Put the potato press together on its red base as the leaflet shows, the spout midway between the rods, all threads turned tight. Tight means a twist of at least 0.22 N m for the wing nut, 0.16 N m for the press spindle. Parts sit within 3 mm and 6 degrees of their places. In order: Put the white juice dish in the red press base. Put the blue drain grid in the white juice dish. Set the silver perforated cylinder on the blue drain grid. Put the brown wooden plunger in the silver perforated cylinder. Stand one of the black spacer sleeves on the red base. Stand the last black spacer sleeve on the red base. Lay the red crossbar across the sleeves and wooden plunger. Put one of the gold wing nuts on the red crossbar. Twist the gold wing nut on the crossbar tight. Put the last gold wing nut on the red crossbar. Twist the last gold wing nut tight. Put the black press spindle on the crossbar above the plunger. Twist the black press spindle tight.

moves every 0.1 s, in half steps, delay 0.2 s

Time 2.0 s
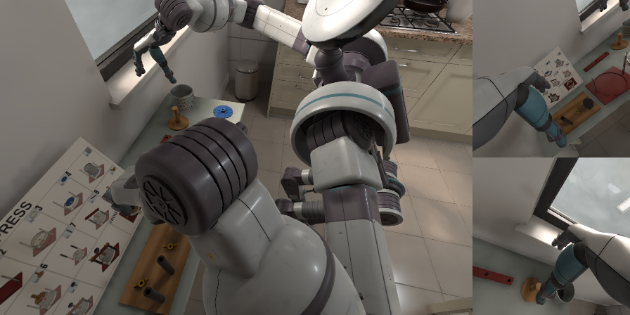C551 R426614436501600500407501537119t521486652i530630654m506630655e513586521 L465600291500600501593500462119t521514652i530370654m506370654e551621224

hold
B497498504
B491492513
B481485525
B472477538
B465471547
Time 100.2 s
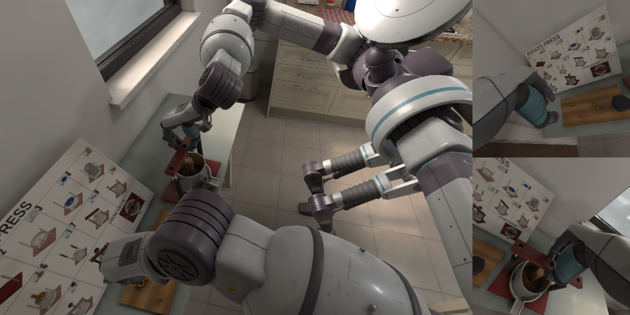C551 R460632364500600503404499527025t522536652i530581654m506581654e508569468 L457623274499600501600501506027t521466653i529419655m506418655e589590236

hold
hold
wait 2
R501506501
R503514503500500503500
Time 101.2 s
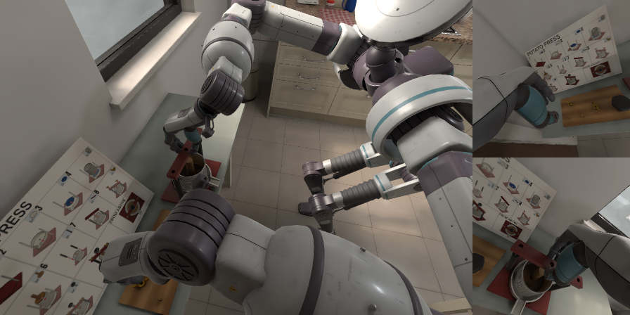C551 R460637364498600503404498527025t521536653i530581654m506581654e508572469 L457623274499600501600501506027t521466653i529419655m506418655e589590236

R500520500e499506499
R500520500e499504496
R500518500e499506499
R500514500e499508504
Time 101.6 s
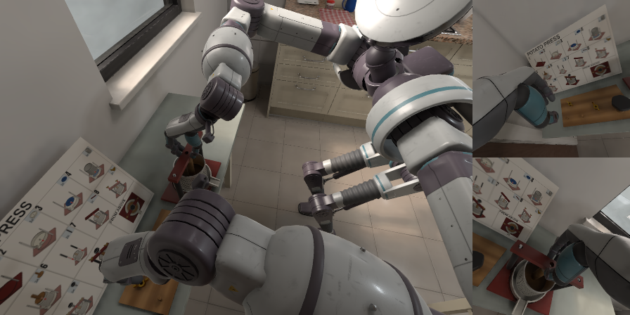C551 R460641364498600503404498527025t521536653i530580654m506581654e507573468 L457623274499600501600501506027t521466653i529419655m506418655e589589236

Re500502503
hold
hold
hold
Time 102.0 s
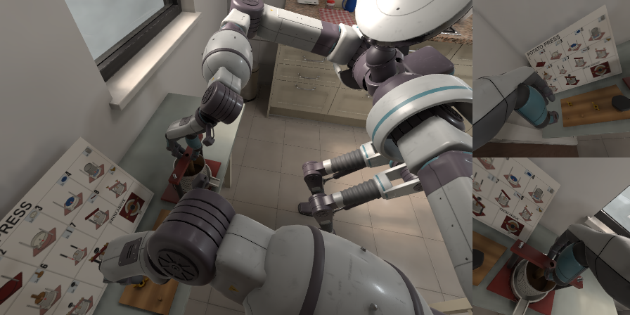C551 R460643364498600503404498527025t521536653i530581654m506581654e507574468 L457623274499600501600501506027t521466653i529419655m506418655e589590236

hold
Lt500502501i500497501m500501499
Lt500511503i499486503m501510493
Lt500527503i496469502m502525471
Lt500540499i493460498m502526452
Lt501533497m503516451
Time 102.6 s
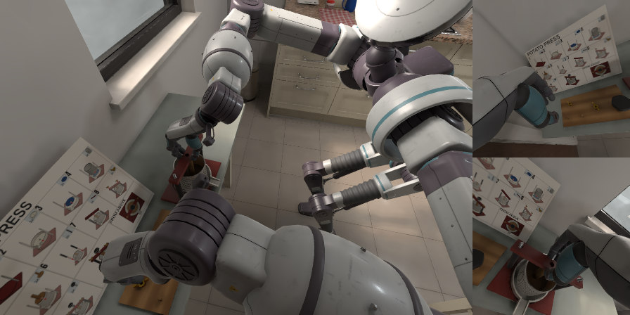C551 R460643364498600503404498527025t521536653i530581654m506581654e507574468 L457623274499600501600501506034t521472655i529410657m506424650e589589236

Lt501524496i496481496m501503472
Lt500511497m500501489
Lm500500494
hold
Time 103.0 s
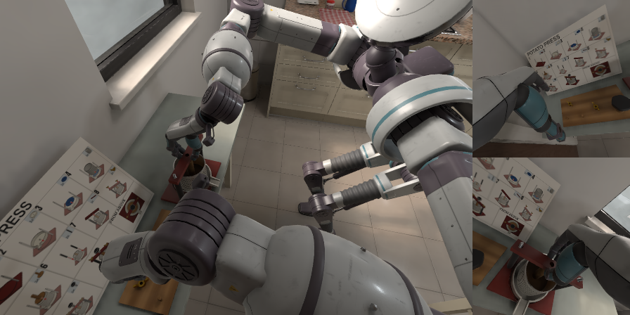C551 R460643364498600503404498527025t521536653i530581654m506581654e507574468 L457623274499600501600501506082t522511653i522372653m508446598e589589236

Lt500501500
hold
hold
hold
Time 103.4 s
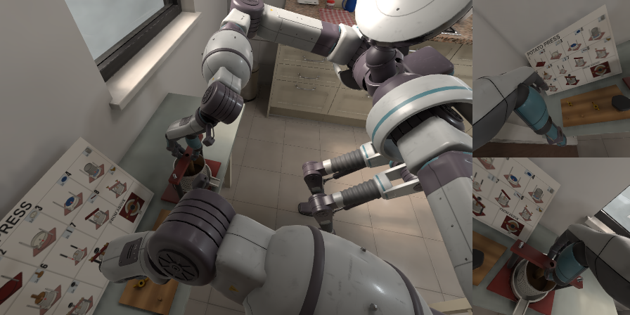C551 R460643364498600503404498527025t521536653i530581654m506581654e507574468 L457623274499600501600501506085t521514652i522372653m509446593e589589236

Rt501516496i500490497m500493498 L494508500500496500500t500499500i499502500
R500502500t500506499i500496499m500497499 L487518501500494500500t500496501i499505501
Rt500499500i500501500m500501500 L484524501500494500500t500492501i499507501
L484524501500494500500t500490501i500506500
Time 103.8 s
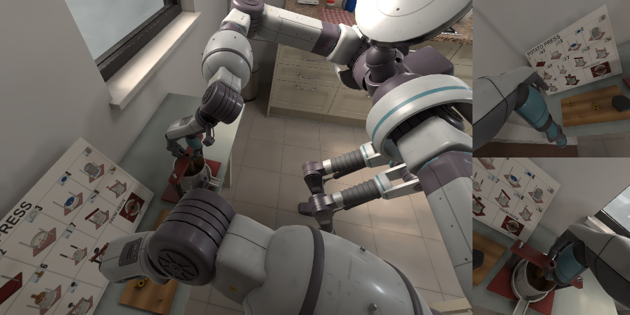C551 R460643364498600503404498527025t521536653i530581654m506581654e507574468 L457624274499600501600501508082t521513652i522375654m509446593e588589236

Rt500499500i500501500m500501500 L483526503500492500500t500489501i500506499
Ri500501500m500501500 L480532503500490500500t500489500i500503498
Rt500498500i500503500m500503500 L477536503500488500500t500489500
R500498500t500494500i500506500m500506500 L475538503500488500500t500489500i500502499
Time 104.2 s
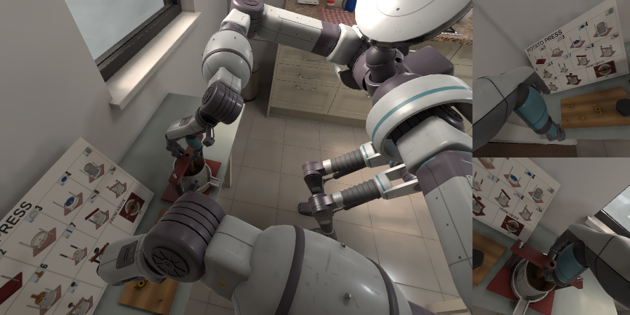C551 R460643364498600503404498527029t521534653i530583654m506583654e507574468 L453630275499600501599501513064t522501653i521388657m509446593e585589237

R500476500500498500500t500493500 L473540504500488500500t500489500i500506500
R500452503500496500500t500495500 L473542502499488501500t500489500i500509500
R500430517499488499500 L475542500499488501500t500490500i500510500
R502422535499478499500e519460561 L475540503500488500500t500492500i500510500
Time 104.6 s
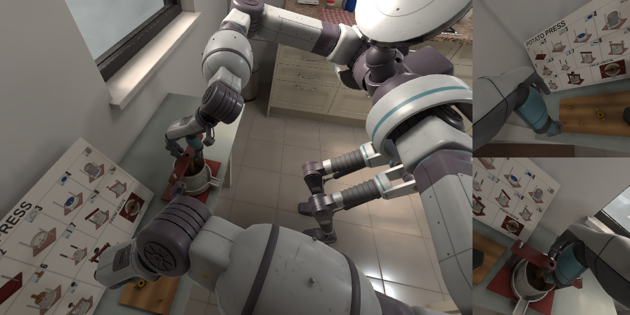C551 R460640364498600503403498526040t521528653i530588654m506588654e508572469 L447638275500600501598500522048t522488653i521392655m509446593e580589239

R503428565499474499500 L475540506500490500500t500498500i500504500e472508509
R503442590499472499500 L475542506499490501500t500498500i500505500e475512511
R503456605499470499500 L476544504499488501500t500501500i500502500e472510511
R502458609499468499500 L477544503500488500500t500496499i501507499m500500498e475508511
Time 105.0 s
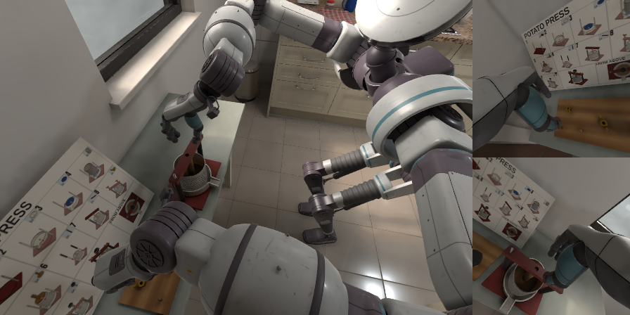C551 R461625374498600502401498511042t521527653i530589654m506589654e513566487 L442647276500600501595500530036t522480653i521402655m509446593e574590241

R503460610499468499500 L482544502500488500500t500499500i500502500m500499500
R505460609499468499500 L484542501499486501500t500496500i500505500m500500499
R505462609499470496500e560516613 L487538501499488501500t500501500i500499500m500500501
R503460607499470496500e564516606 L489534503500488500500i500499500
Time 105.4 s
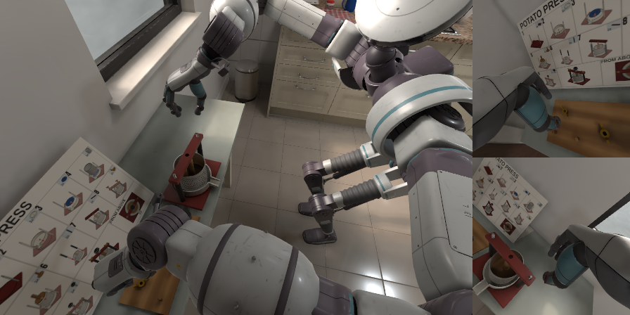C551 R461616396498600501401498488042t521527653i530589654m506589654e523567514 L438656276500600501592500538031t522478653i522407655m509445592e569592244

R502460606500468497500e564516594 L492528500500490500500
R502462603499468499500e563520585 L496522499500492500500
R503466590499474499500e557516570 L499518499499494501500
R503474574500480497500e543516551 L499516501500494500500
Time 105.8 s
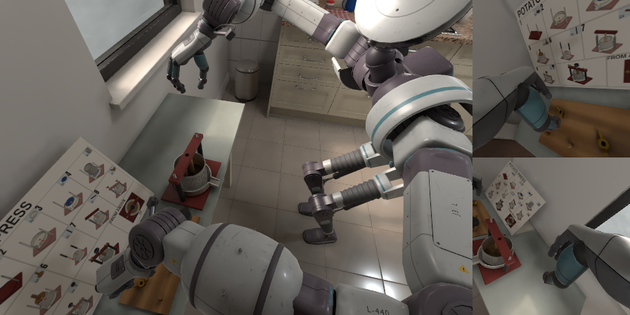C551 R462608418499600500406499465042t521527653i530589654m506589654e537571534 L435663276500600501589500546032t522479653i522406655m509446593e565593245

R502482552500484497500e528510531 L499512501500496500500
R499488538500488497500 L499510499
R499492521 L500508500
L500504500
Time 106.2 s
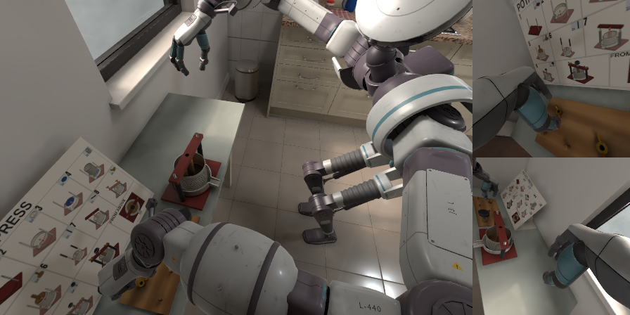C551 R463603433500600499412500452042t521527653i530589654m506589654e544573543 L435666277500600501587500549032t522479653i522406655m509446593e564594246

L500504500
hold
hold
hold
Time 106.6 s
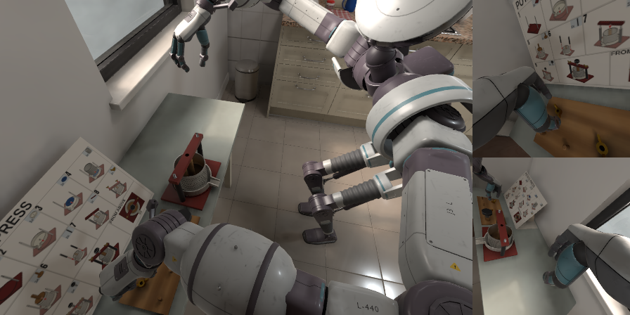C551 R463602434501600499413500450042t521527653i530589654m506589654e544574543 L435667276500600501587500549032t522479653i522406655m509446593e564594246

hold
L503514500500498500500
L504528501
L503532500500498500500
L500524500
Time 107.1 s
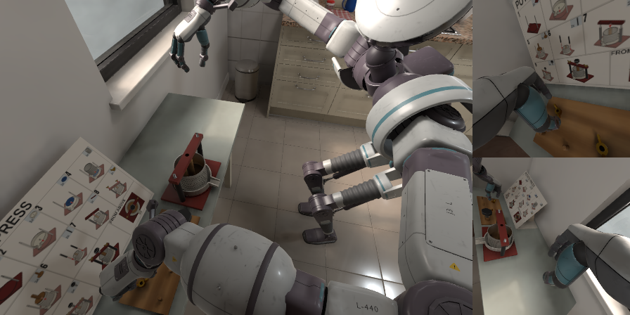C551 R463602434501600499413500450042t521527653i530589654m506589654e544574543 L436669276500600501587500550032t522479653i522406655m509446593e564595246

L500516500
L500508500
L501504499
hold
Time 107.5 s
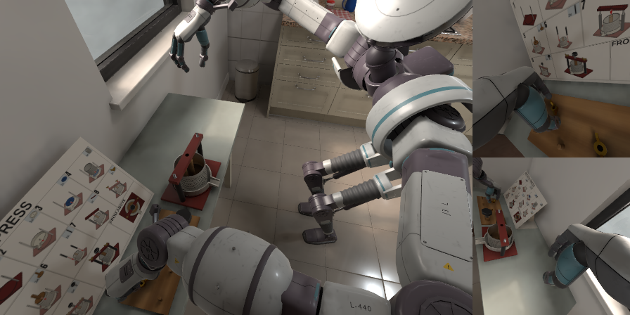C551 R463602434501600499413500450042t521527653i530589654m506589654e544574543 L436674277500600501587500550032t522479653i522406655m509446593e563596246

L500500500t500498500i500502500
Lt500495500i500505500
Li500505500
Li500505500
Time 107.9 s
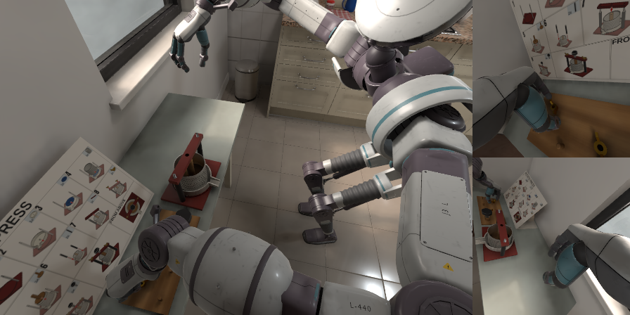C551 R463602434501600499413500450042t521527653i530589654m506589654e544574543 L436674276500600501587500550030t522477653i522408655m509446593e564596246

Lt500496500i501506500
hold
Lt500497500i501506500
Lt500501500i500501500
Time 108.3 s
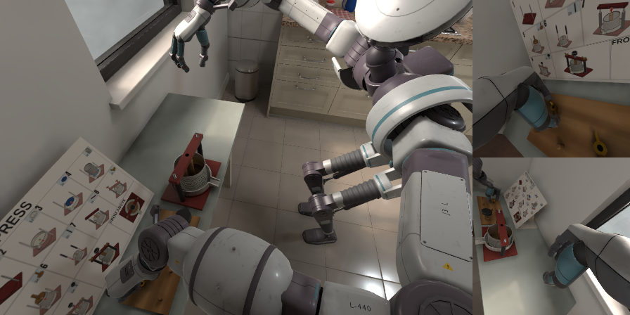C551 R463602434501600499413500450042t521527653i530589654m506589654e544574543 L436674276500600501587500550022t522473653i523414655m509446593e564596246

Lt500494499i501507498m500500499
Lt501486497i502513496m500501496
L500498500t501481496i502518495
L500484500i502516496m500500496
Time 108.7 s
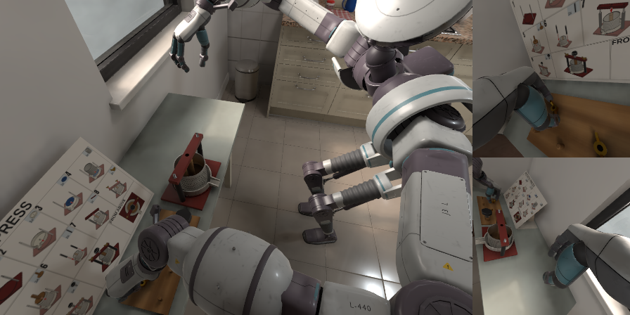C551 R463602434501600499413500450042t521527653i530589654m506589654e544574543 L436674277500600501587500550021t522472653i523417654m509446592e564596246

L500468500t501481496i502516496m500500496
L500462500m500500496
L501470501t502482496m500500496
L500482500i502517496m500500496
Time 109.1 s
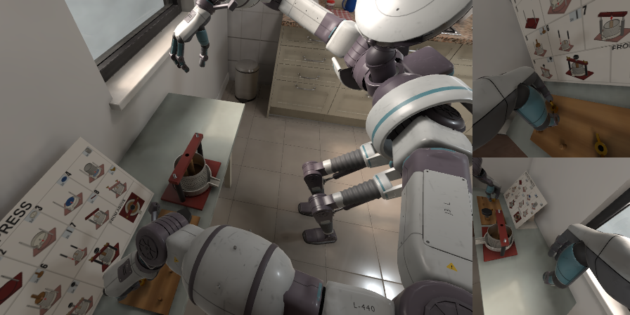C551 R463602434501600499413500450042t521527653i530589654m506589654e544574543 L436669277499600501587500550019t521471653i523416654m509446586e564594246

hold
Lm500500496
hold
L501498504
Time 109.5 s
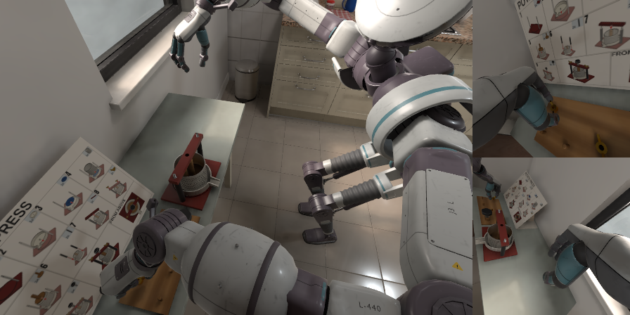C551 R463602434501600499413500450042t521527653i530589654m506589654e544574543 L436666277500600501587500550019t521471653i523416655m509446582e564593246

L506486520m500498498
L510472538e500500500
L516456561500498500500e493494504
L522446575501498499500
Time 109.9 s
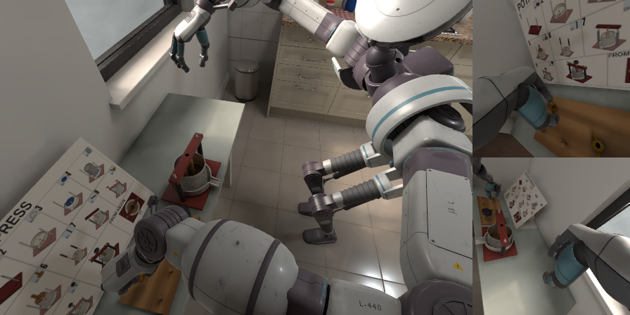C551 R463602434501600499413500450042t521527653i530589654m506589654e544574543 L437664280499600501587500550020t521471653i523416655m509444579e564593246

L523436585
L526436588501498499500
L523436590
L522436589e472476520
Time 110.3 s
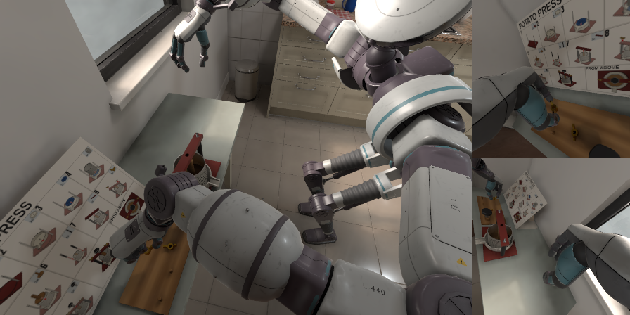C551 R463602434501600499413500451042t521527653i530589654m506589654e544574543 L442651297499600502586500551020t521471653i523416655m509444579e562588248

L523436588501498499500e470478521
L524436589
L524434589
L524436589500500500500
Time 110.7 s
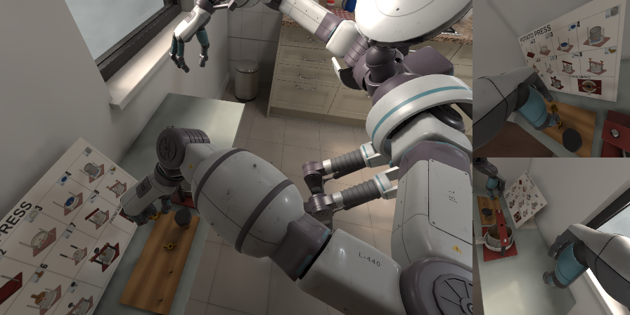C551 R462602434501600499413500451042t521527653i530589654m506589654e544573543 L447638316499600502585499552020t521471653i523416655m509444579e556583252

L523440588500498500500e465466533
L522448583501498499500e462474536
L517472571
L514498554501498499500
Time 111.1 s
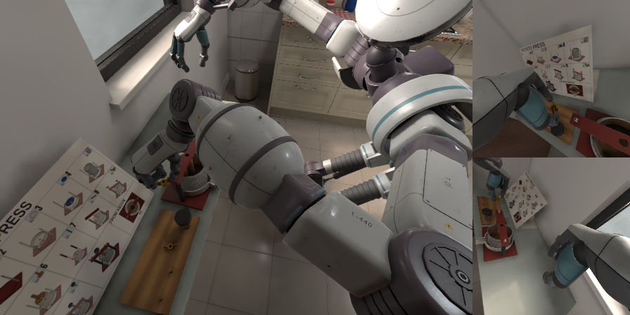C551 R463602434501600499413500451042t521527653i530589654m506589654e544574543 L452626334499600502585499553020t521471653i523416655m509444579e549576259

L509524531
L504534513
L501532501
L500520500
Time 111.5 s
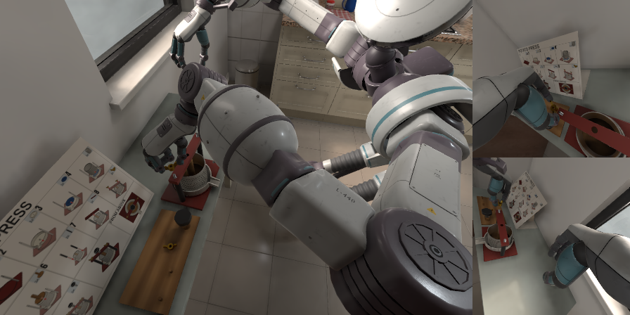C551 R463602434501600499413500450042t521527653i530589654m506589654e544574543 L454628342500600503584499554020t521471653i523416655m509444579e545575262

L500508500
hold
L500500500
hold
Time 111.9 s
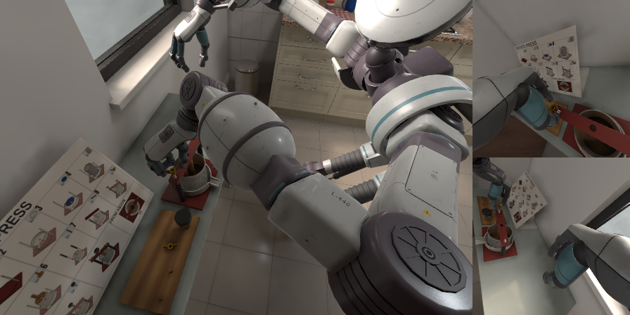C551 R463602434501600499413500450042t521527653i530589654m506589654e544574543 L454631342500600503584499554020t521471653i523416655m509444579e545576262

hold
L500506500
L500514500
L500518500
L500516500t503482496
L500516500
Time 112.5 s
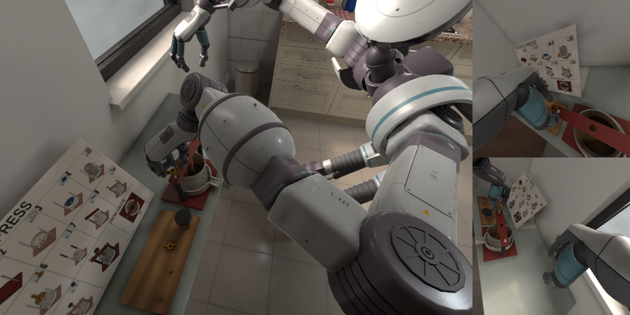C551 R463602434501600499413500451042t521527653i530589654m506589654e544574543 L454633342500600503584499554020t521471653i523416655m509444579e545576262

L500514500
L501508501e497512500
L501502501e499510499
hold
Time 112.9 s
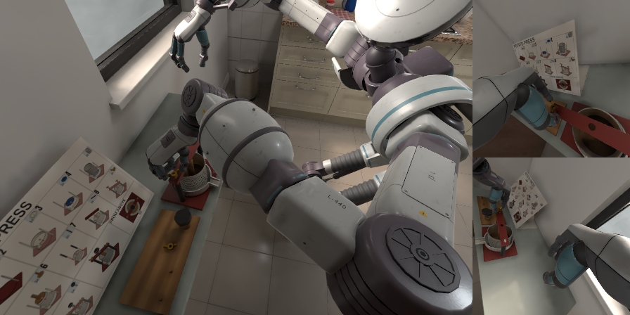C551 R463602434501600499413500450042t521527653i530589654m506589654e544574543 L454636342500600503584499554020t522471653i523416655m509444579e545578262

hold
hold
hold
L499502501499500499500t502487498i502513497
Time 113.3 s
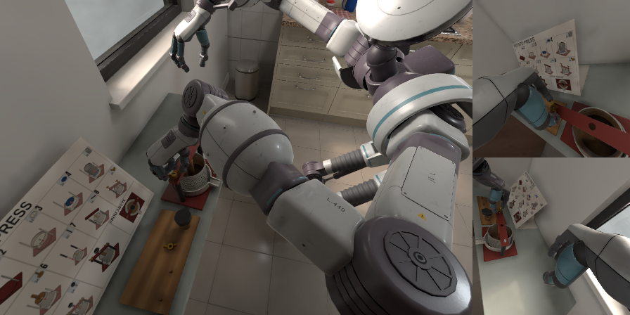C551 R463602434501600499413500451042t521527653i530589654m506589654e544573543 L454636342500600503584499554020t522470653i523416655m509444579e545578261

Lt501496499i501505499
Lt500501500i500499500
hold
Li500499500
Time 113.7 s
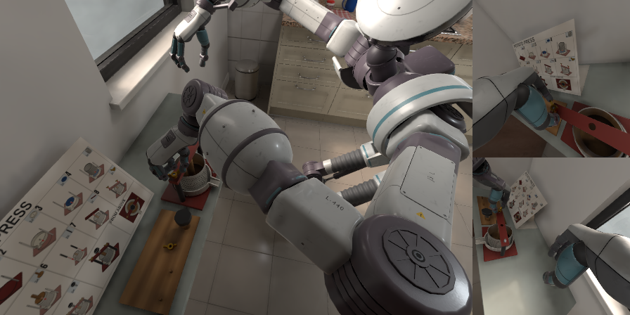C551 R463602434501600499413500451042t521527653i530589654m506589654e544573543 L454636342500600502584499554022t522472653i523415655m509444579e544578262

Lt500501500
Lt500503500i499497500
Lt500506500i499493500m500501504
Lt500505500m500502508
Lt500502500i500496500m500502509
L503498500t500499500m500501509
